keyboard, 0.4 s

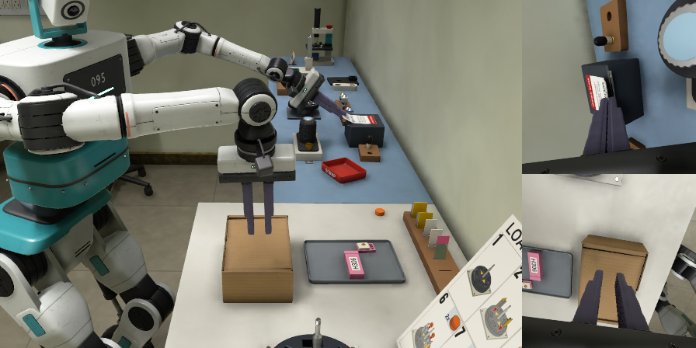R -1 518 839, 3 98 18, -100 4 -1, 20. L 266 584 1642, 83 56 -1, -56 83 1, 0. Base. Camera 680, 0 44 90, 100 0 0

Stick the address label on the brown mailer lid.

R> x1 L> a1
